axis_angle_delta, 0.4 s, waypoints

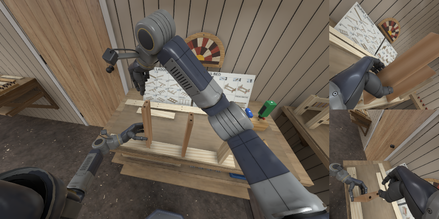R 477 180 1252, 0 0 -100, 71 71 0, 8, tips 15 30 124, 15 63 126, 7 43 74, -10 40 66, -21 39 59. L 466 175 987, -1 -100 0, -100 1 -5, 57, tips 17 -10 125, 22 -82 125, 4 -82 126, -12 -81 122, -27 -75 110. Base. Head 10 44. Camera 115 17 1518, 71 13 -69, 18 -98 0

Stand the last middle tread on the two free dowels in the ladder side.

right position: 0.1 0.0 0.0; gripper: 0.7; thumb: 0.0 0.0 0.0; index: 0.0 0.1 0.0; middle: 0.0 0.0 0.0; ring: 0.0 0.0 0.0; little: 0.0 0.0 -0.1
left position: 0.1 0.2 -1.3; rotation: -0.75 0.51 -0.41 2.2; gripper: 4.2; thumb: 0.7 -6.2 -2.8; index: -0.2 3.6 -1.0; middle: 0.0 1.9 -0.5; ring: 0.0 0.9 -0.1; little: 0.0 0.0 0.0
